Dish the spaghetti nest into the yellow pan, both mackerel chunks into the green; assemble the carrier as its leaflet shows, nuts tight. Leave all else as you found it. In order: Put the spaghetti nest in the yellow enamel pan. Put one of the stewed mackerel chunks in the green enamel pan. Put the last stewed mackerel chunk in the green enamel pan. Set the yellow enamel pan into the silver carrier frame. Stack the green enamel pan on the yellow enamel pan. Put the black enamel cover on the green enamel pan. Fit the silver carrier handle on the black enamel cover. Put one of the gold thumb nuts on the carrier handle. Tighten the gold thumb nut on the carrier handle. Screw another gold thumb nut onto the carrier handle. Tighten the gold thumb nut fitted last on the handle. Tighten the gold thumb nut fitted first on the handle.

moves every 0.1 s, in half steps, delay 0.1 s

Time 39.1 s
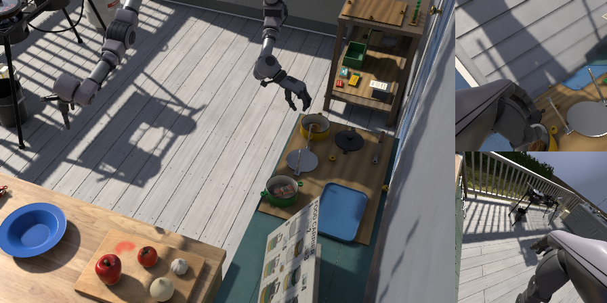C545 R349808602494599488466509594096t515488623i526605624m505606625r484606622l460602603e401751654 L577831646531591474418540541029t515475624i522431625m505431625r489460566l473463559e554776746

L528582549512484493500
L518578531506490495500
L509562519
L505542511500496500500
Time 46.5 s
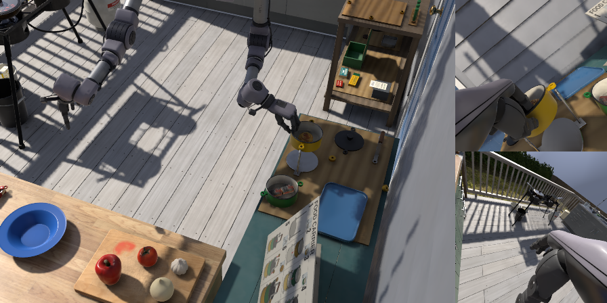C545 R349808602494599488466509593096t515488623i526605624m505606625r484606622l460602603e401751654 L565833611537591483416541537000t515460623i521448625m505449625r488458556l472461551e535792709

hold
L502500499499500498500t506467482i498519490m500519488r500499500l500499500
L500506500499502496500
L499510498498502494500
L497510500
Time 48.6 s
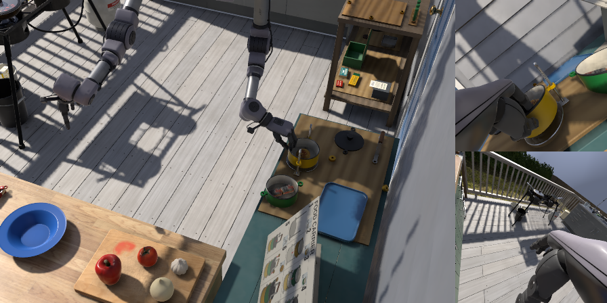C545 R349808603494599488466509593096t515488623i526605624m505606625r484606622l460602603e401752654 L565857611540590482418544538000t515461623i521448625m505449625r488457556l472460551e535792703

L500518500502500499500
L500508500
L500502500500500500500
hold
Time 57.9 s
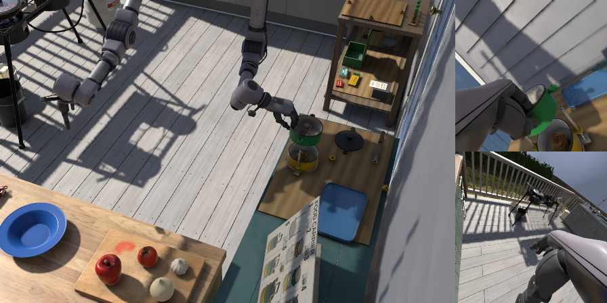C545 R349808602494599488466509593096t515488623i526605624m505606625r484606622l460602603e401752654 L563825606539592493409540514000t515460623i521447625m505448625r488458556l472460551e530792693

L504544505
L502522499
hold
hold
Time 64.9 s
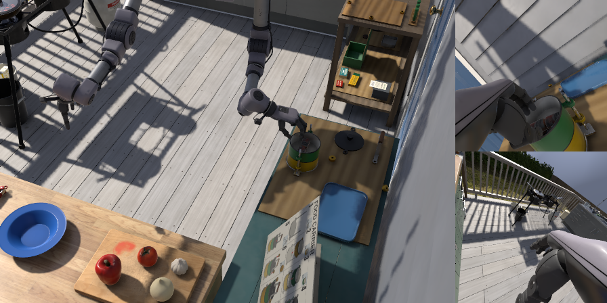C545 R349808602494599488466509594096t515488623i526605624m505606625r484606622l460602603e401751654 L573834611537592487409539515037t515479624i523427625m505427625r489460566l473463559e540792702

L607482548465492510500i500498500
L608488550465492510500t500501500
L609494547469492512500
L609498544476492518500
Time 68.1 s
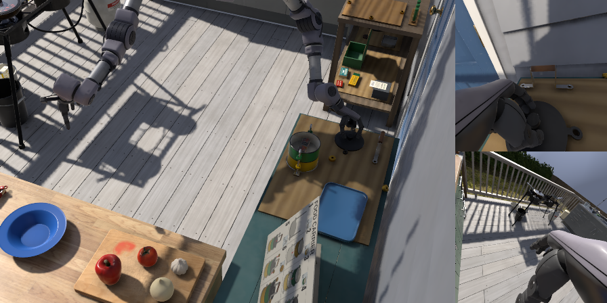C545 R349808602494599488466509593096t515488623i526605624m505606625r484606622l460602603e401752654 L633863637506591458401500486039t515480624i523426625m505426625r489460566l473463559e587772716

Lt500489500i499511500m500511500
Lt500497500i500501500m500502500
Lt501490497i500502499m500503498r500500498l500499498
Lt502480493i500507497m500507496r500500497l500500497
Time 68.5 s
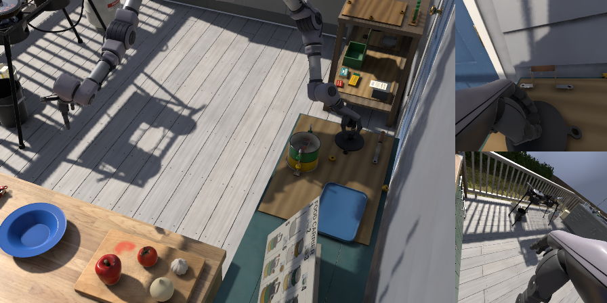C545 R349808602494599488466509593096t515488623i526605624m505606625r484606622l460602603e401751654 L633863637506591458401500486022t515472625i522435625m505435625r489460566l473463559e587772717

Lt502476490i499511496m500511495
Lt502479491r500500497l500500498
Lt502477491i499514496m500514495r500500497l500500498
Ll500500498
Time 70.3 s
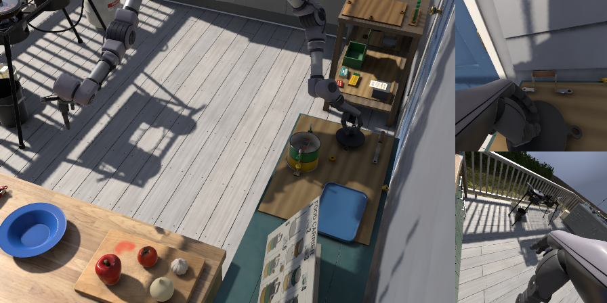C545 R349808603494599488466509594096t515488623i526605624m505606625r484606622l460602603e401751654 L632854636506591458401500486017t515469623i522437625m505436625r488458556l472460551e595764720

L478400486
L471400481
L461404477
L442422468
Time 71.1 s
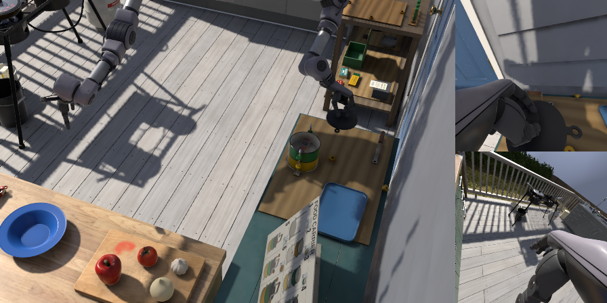C545 R350808602494599488466509593096t515488623i526605624m505606625r484606622l460602603e401752654 L612823625506591459401500486017t515469623i522437625m505436625r488458556l472460551e602758716

L403506445t504476491r500499500l500499499
L407506447
L405506448
L417506454
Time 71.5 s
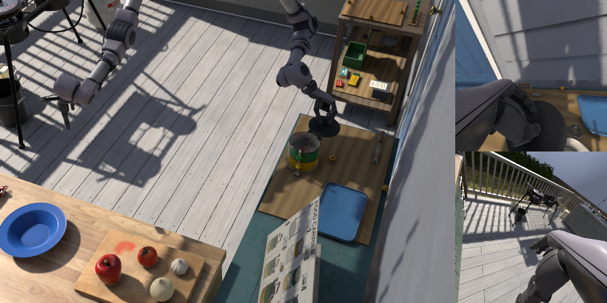C545 R350808602494599488466509593096t515488623i526605624m505606625r484606622l460602603e401752654 L595824615506591459401500485017t515469623i522437625m505437625r488457556l472460551e580778712

L430504462500498500500
L450502472
L467502482
L486502491
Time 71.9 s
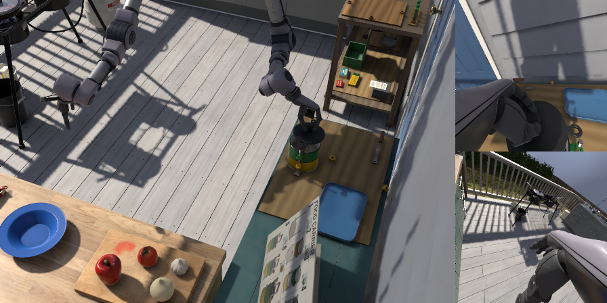C545 R349808602494599488466509593096t515488623i526605624m505606625r484606622l460602603e401752654 L580825607506591459401500485017t516469623i522437625m505437625r488457556l472459550e559789704

hold
hold
hold
hold
L500500500502502499500
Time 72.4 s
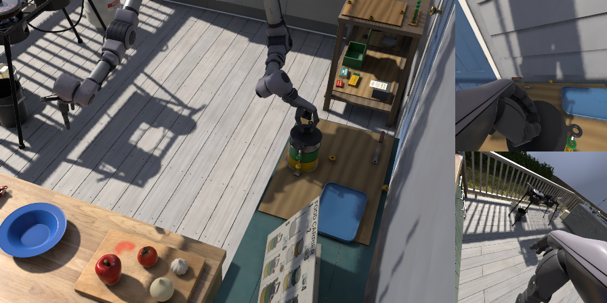C545 R349808602494599488466509593096t515488623i526605624m505606625r484606622l460602603e401752654 L578825606506591459401500485017t516469623i522437625m505437625r488457556l472459550e556789703

L501504502503504498500
L501504502503504498500
L501504502503502498500
L502502499503502498500
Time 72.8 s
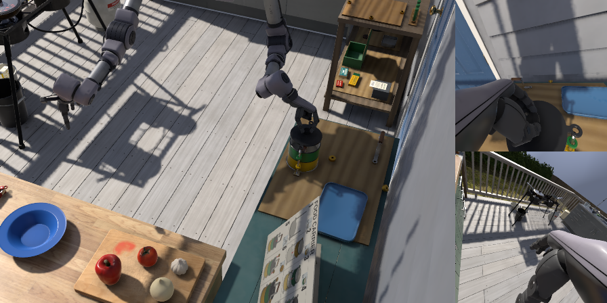C545 R349808602494599488466509594096t515488623i526605624m505606625r484606622l460602603e401751654 L578826606507592460401502487017t516469623i522437625m505437625r488457556l472459550e556789703

hold
hold
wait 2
L500502500
L500506500
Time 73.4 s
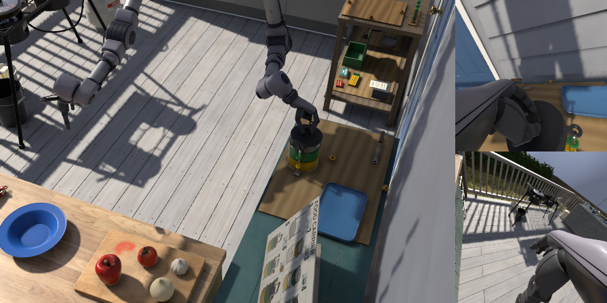C545 R349808602494599488466509594096t515488623i526605624m505606625r484606622l460602603e401751654 L579826606507592462401503487017t516469623i522437625m505437625r488457556l472459550e556789703

L498510501
L498512501
L500512500
L500510500
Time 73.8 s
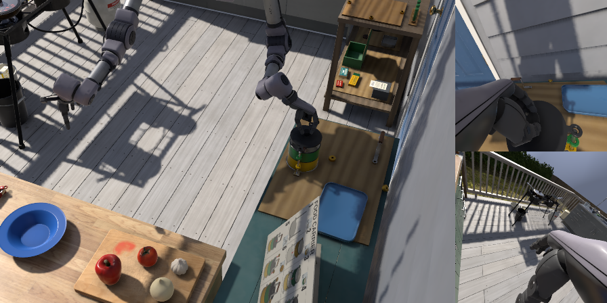C545 R349808602494599488466509594096t515488623i526605624m505606625r484606622l460602603e401751654 L578829606507592462401503487017t516469623i522437625m505437625r488457556l472459550e555790703

L500506500t502476492
hold
hold
hold
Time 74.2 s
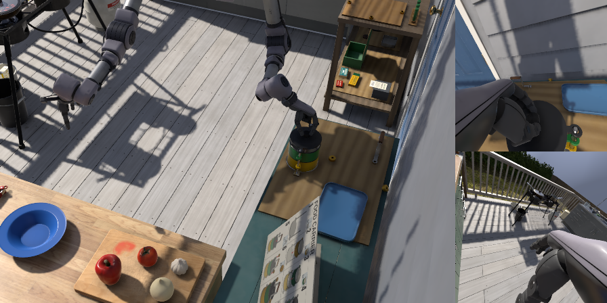C545 R349808602494599488466509594096t515488623i526605624m505606625r484606622l460602603e401751654 L578830606507592461401503487017t515469624i522437625m505437625r488457556l472459550e555790703

L500512500503500500500
L501526502
L500528500
L500520500
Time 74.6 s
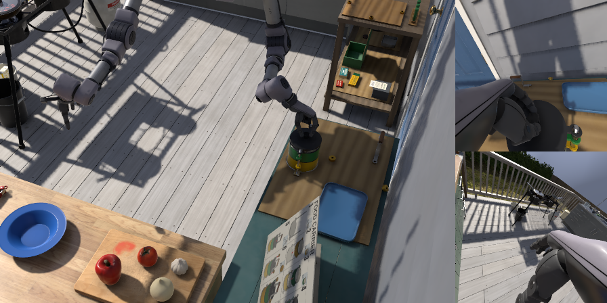C545 R349808602494599488466509593096t515488623i526605624m505606625r484606622l460602603e401752654 L578832606507593463401503487017t515469624i522437625m505437625r488457556l472459550e554790703

L500510500
hold
hold
hold
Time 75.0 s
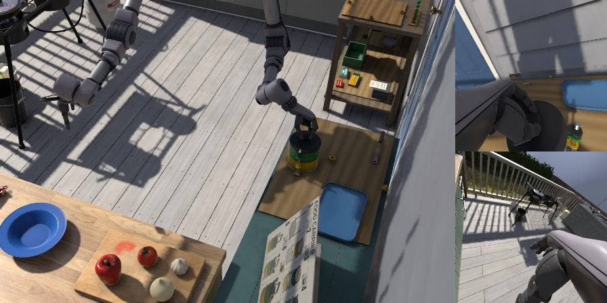C545 R350808602494599488466509593096t515488623i526605624m505606625r484606622l460602603e401751654 L578835606507592463401502488018t515470624i522437625m505436625r488457556l472459550e554790703

hold
L500502500t501488496i499507498m500506497
Lt500499500i500501500m500501500
Lt500501500i500499500m500499500
hold
Lt500500499i500499500m500499500
Li500499500m500499500
Lt500505500i500495500m500495500
Lt500509500i501491500m500490500r500502504l500501504
Li501493500m500492500r500501505l501502506
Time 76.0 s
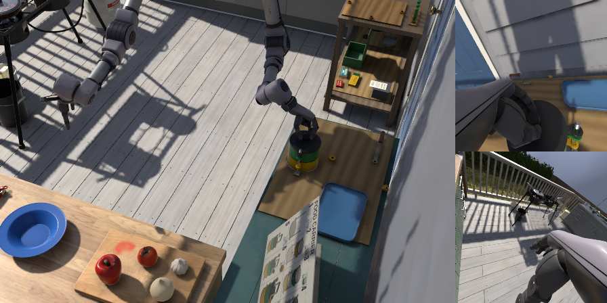C545 R349808602494599488466509594096t515488623i526605624m505606625r484606622l460602603e401752654 L578835606507592463401503487027t515474624i522432625m505432625r488457556l472460550e554790703

Lt500504500m500496500r500501505l501502506
Lr500501505l500502505
Lm500501500r500501504
L500490500r500501504l500500502
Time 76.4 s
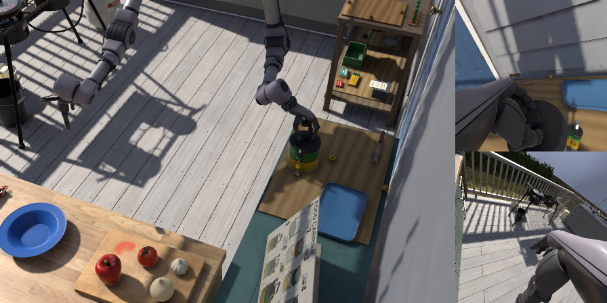C545 R349808602494599488466509593096t515488623i526605624m505606625r484606622l460602603e401751654 L578835606507592463401503488038t515480624i523427625m505426625r489459564l473463558e554790703

L503472500l500500501
L520462503501502494500
L550468511502506486500
L577480518504510478500
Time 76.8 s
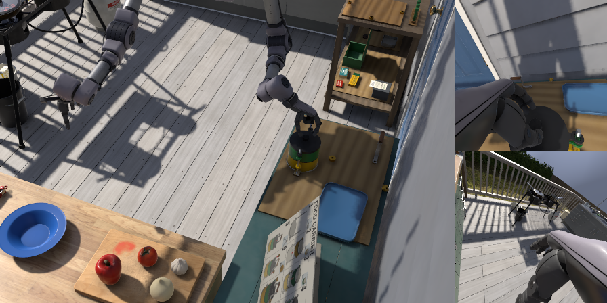C545 R349808602494599488466509593096t515488623i526605624m505606625r484606622l460602603e401751654 L581830607509592463401505489038t515480624i523427625m505427625r489460566l473462559e556789703

L593488522503512473500
L600492521504514472500
L604494523506514471500
L604496523507514472500
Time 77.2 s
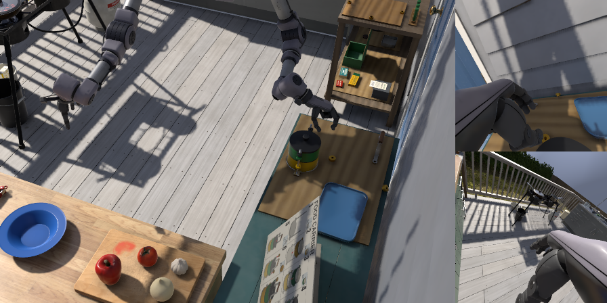C545 R349808602494599488466509594096t515488623i526605624m505606625r484606622l460602603e401751654 L601827611523591464403524498038t515480624i523427625m505427625r489459566l473462559e571783708

L603498522510514473500
L605500522511514475500
L605502522515514477500
L604508523519514479500
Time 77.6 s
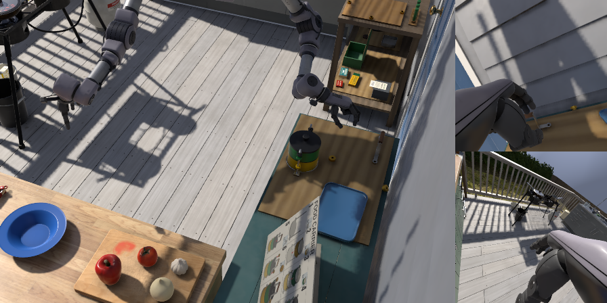C545 R349808602494599488466509594096t515488623i526605624m505606625r484606622l460602603e401751654 L622827616536588468409541510038t515480624i523427625m505427625r489459566l473462559e587773712

L604514521521512482500
L599526520520512483500
L592542517518512484500
L575554517513508488500
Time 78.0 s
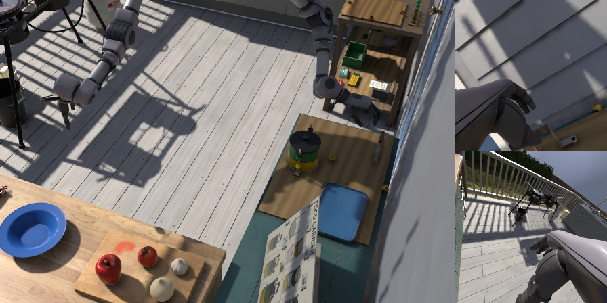C545 R350808602494599488466509593096t515488623i526605624m505606625r484606622l460602603e401751654 L644831621544587477417549525038t515480624i523427625m505427625r489459566l473462559e596765711

L557558513509506491500
L539554509505504494500
L524544505
L510528503500502497500
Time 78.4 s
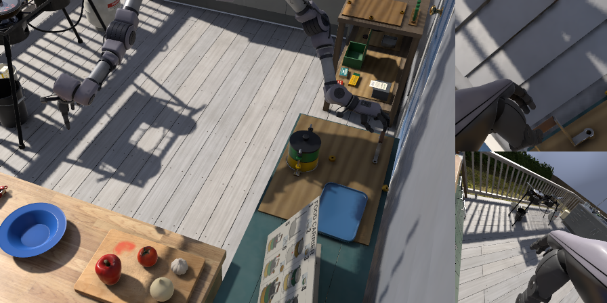C545 R349808602494599488466509593096t515488623i526605624m505606625r484606622l460602603e401752654 L656843623549585480421553532038t515480624i523427625m505427625r489459566l473462559e592770705

L504514502
L500502500500500500500
hold
hold
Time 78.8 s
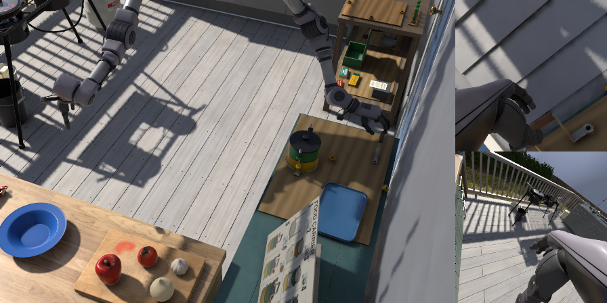C545 R350808602494599488466509593096t515488623i526605624m505606625r484606622l460602603e401752654 L656844623549585480421553532038t515480624i523427625m505427625r489459566l473462559e591771704

hold
L510516497
L518530494
L520534493
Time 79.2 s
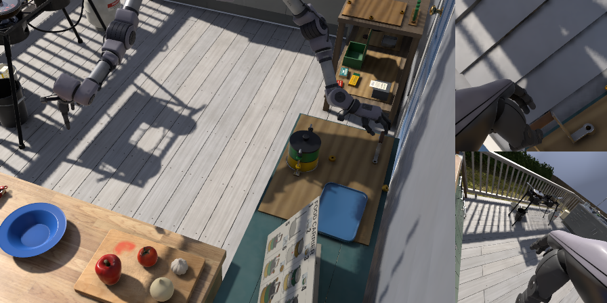C545 R350808603494599488466509594096t515488623i526605624m505606625r484606622l460602603e401751654 L658846623549585480421553532038t515480624i523427625m505427625r489459566l473462559e590772703

L515528494
L510518497
hold
hold
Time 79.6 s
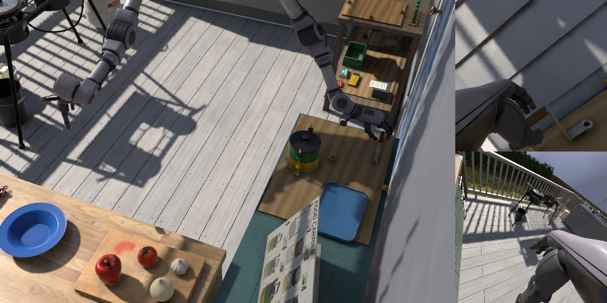C545 R349808602494599488466509593096t515488623i526605624m505606625r484606622l460602603e401752654 L660851622549585480421553532038t515480624i523427625m505427625r489459566l473462559e587774695

Li500501500m500501500
Lt500496500i500504500m500504500
hold
Li500504500m500504500
Lt500497500i500504500m500504500
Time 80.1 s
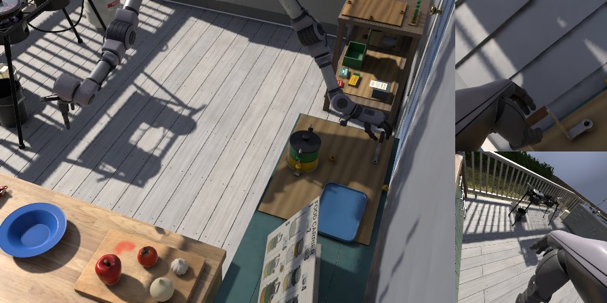C545 R349808602494599488466509593096t515488623i526605624m505606625r484606622l460602603e401751654 L660851622549585480421553532032t515477624i523430625m505430625r489459566l473462559e587774695

Li500504500m500504500
Lt500497500i500504500m500504500
Lt500497500i500504500m500504500
Li500504500m500504500
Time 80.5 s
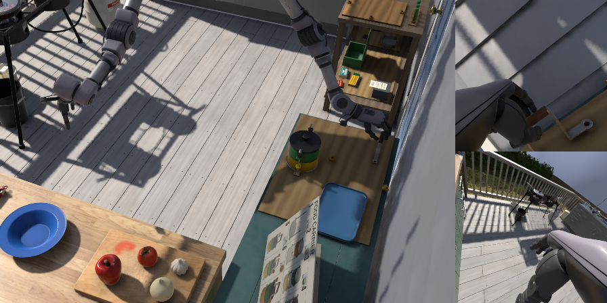C545 R349808602494599488466509593096t515488623i526605624m505606625r484606622l460602603e401751654 L660851622549585480421553532024t515474624i522435625m505435625r489459566l473462559e587774695

Lt500497500i500504500m500504500
Lt500497500i500504500m500504500
Lt500497500i500504500m500505500
Lt500497500i500505500
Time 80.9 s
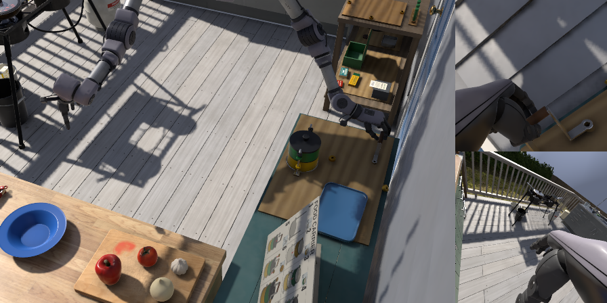C545 R349808602494599488466509594096t515488623i526605624m505606625r484606622l460602603e401751654 L660851622549585480421553532017t515471624i522439625m505439625r489459566l473462559e587774695

Lt500497499i500501499m500501499
Lt501489497i500504498m500504497r500500498l500500498
Lt502481494i499507497m500507496r500500497
Lt502481494i499508497l500500497
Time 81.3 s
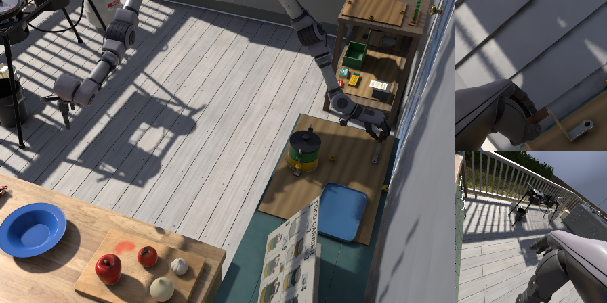C545 R349808602494599488466509594096t515488623i526605624m505606625r484606622l460602603e401752654 L660851622549585480421553532014t515470624i522441625m505441625r489459566l473462559e587774695

Li499509497m500508497r500500497
Lr500500497l500500498
Ll500500498
Lr500500497l500500498
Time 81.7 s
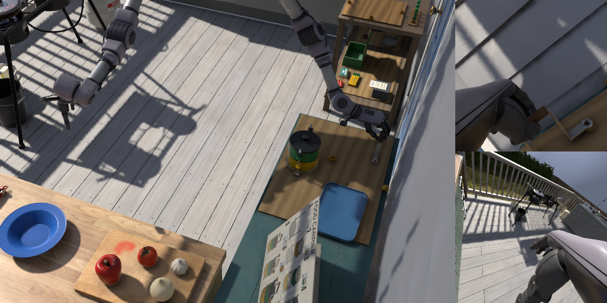C545 R349808602494599488466509594096t515488623i526605624m505606625r484606622l460602603e401751654 L660851622549585480421553532012t515468624i522441625m505441625r489459562l473462556e587774695

L500496500
L499478498r500499497l500499498
L499456498
L490434497
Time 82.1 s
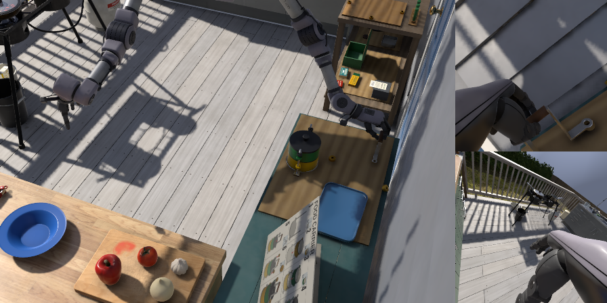C545 R349808602494599488466509594096t515488623i526605624m505606625r484606622l460602603e401751654 L660848622549585480421553532012t515468624i522441625m505441625r488459558l473462553e589772699

L480418497500502500500t501483494r500499498l500499498
L471404494
L465396493
L453400490
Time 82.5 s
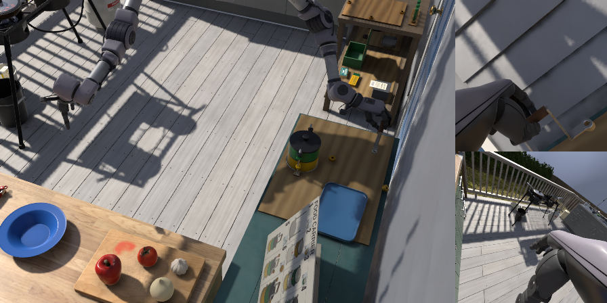C545 R349808603494599488466509594096t515488623i526605624m505606625r484606622l460602603e401751654 L657833622549585480422553532012t515468623i522441625m505441625r488458556l472461551e598764707

L439406488
L421426483
L404446481500502500500
L393474479
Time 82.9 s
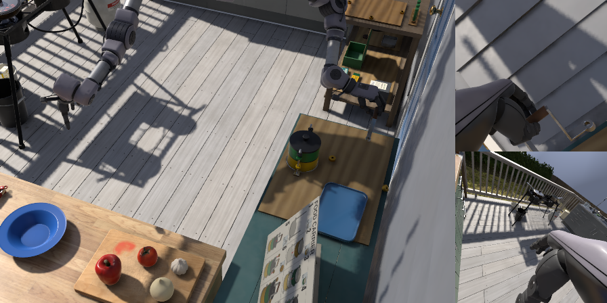C545 R350808602494599488466509594096t515488623i526605624m505606625r484606622l460602603e401751654 L642814619549585480422553533012t515468623i522441625m505441625r488458556l472461551e607751710

L387490478
L389502477499502498500
L386504476
L386506476
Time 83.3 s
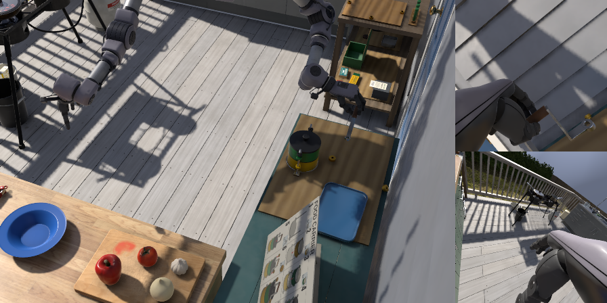C545 R349808602494599488466509593096t515488623i526605624m505606625r484606622l460602603e401752654 L619812614549585479423553534012t515468623i522441625m505441625r488458556l472461551e590771711

L386506476500502500500
L387506478
L390506479500502500500
L401504480
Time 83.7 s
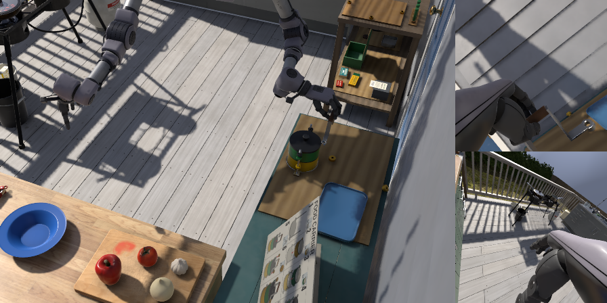C545 R349808602494599488466509593096t515488623i526605624m505606625r484606622l460602603e401752654 L596813609549584479423554535012t515468623i522441625m505441625r488458556l472461551e564787708

L417504484500502500500
L439502488
L460502492
L479500495
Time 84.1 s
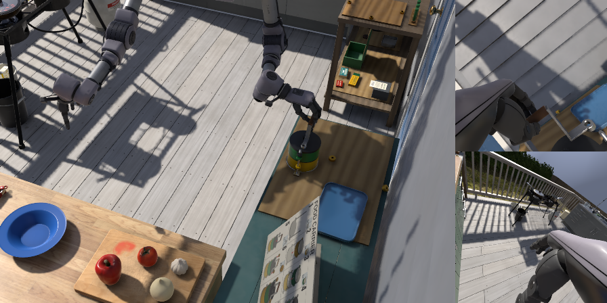C545 R349808603494599488466509594096t515488623i526605624m505606625r484606622l460602603e401752654 L580813606549584479423554535012t515468623i522441625m505441625r488458556l472461551e548791706

L492502499
hold
hold
hold
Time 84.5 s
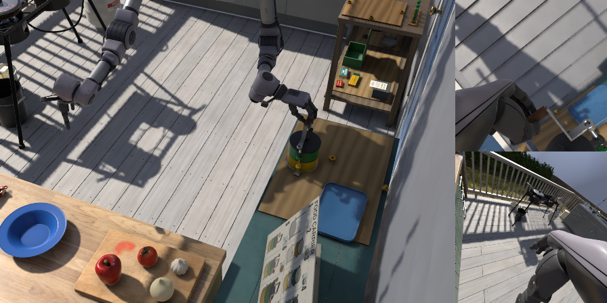C545 R349808602494599488466509593096t515488623i526605624m505606625r484606622l460602603e401751654 L578814606549584478423554535012t515468623i522441625m505441625r488458556l472461551e547791706

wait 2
L502506499499498498500
L503510500498498494500
L500508500
L500504500m500509496r500499500l500499500
